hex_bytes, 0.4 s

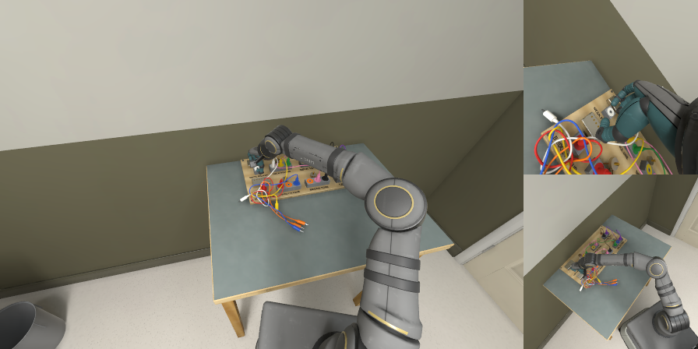R -21 534 556, -3 100 -1, -49 0 87, 16, tips 14 19 91, 14 60 91, 6 36 62. Base. Camera 654, 0 71 70, 100 0 0

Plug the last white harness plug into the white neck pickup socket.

89D795AB18169AE7D2CC2800800800800800800800800800800800800
